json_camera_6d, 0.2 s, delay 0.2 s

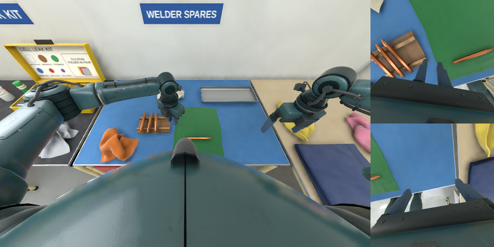R 362 22 472, 0 58 81, 100 1 0, 110. L -59 -13 588, 1 58 82, 81 48 -35, 24. Base. Head 0 54. Camera 1349, 0 -58 -81
{"right": {"position": [0.362, 0.022, 0.472], "rotation": [0.008, -0.813, 0.583, 1.000, 0.007, -0.004], "gripper": 0.110}, "left": {"position": [-0.059, -0.013, 0.588], "rotation": [0.592, -0.660, 0.462, 0.806, 0.478, -0.349], "gripper": 0.024}, "base": [0.000, 0.000, 0.000], "head": [0.000, 0.948]}

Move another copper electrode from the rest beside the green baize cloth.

{"right": {"position": [0.362, 0.022, 0.472], "rotation": [0.008, -0.813, 0.583, 1.000, 0.007, -0.004], "gripper": 0.110}, "left": {"position": [-0.102, -0.025, 0.599], "rotation": [0.355, -0.764, 0.538, 0.935, 0.288, -0.208], "gripper": 0.024}, "base": [0.000, 0.000, 0.000], "head": [0.000, 0.948]}
